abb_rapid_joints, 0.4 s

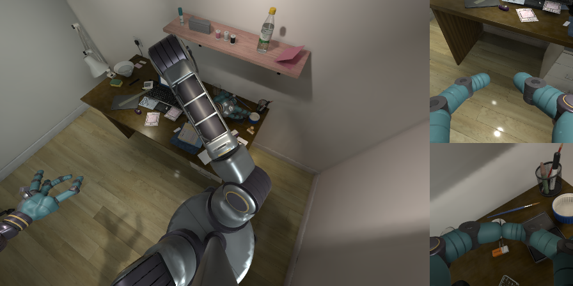R joints -8 58 -45 122 56 -47 127, 546 -695 218, 20 -87 -45, -91 1 -41, 0, tips 0 -14 208, 37 149 219, 0 10 210, -37 137 226. L joints 84 72 71 94 -31 40 13, 723 402 230, 53 -68 -51, -77 -64 5, 40, tips 0 35 232, 37 -164 207, 0 -32 234, -37 -164 207. Torso joints 184. Camera 24 -40 1116, 34 -31 -89, -66 -75 0
T_ROB_R: MoveAbsJ [-7.7,58.5,-44.9,121.6,55.6,-46.5,126.9], vmax, fine, tool0;
T_ROB_R: g_MoveTo 0.0;
T_ROB_R: Set_thumb [0.0,-13.7,207.5];
T_ROB_R: Set_index [36.8,149.1,219.4];
T_ROB_R: Set_middle [0.0,10.3,210.1];
T_ROB_R: Set_ring [-36.8,136.7,226.3];
T_ROB_L: MoveAbsJ [84.5,72.1,70.5,94.2,-30.9,40.2,12.7], vmax, fine, tool0;
T_ROB_L: g_MoveTo 39.5;
T_ROB_L: Set_thumb [0.0,35.5,231.5];
T_ROB_L: Set_index [36.8,-163.9,206.8];
T_ROB_L: Set_middle [0.0,-32.3,234.1];
T_ROB_L: Set_ring [-36.8,-163.9,206.7];
Set_torso [183.8];

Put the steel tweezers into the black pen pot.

T_ROB_R: MoveAbsJ [-0.3,62.4,-51.2,125.5,34.6,-57.8,131.3], vmax, fine, tool0;
T_ROB_R: Set_thumb [0.0,-11.2,206.4];
T_ROB_R: Set_index [36.9,149.3,219.0];
T_ROB_R: Set_middle [0.0,6.3,208.1];
T_ROB_L: g_MoveTo 40.1;
T_ROB_L: Set_thumb [0.0,35.5,231.4];
T_ROB_L: Set_index [36.9,-163.1,207.2];
T_ROB_L: Set_middle [0.0,-32.5,234.2];
T_ROB_L: Set_ring [-36.9,-163.2,207.2];
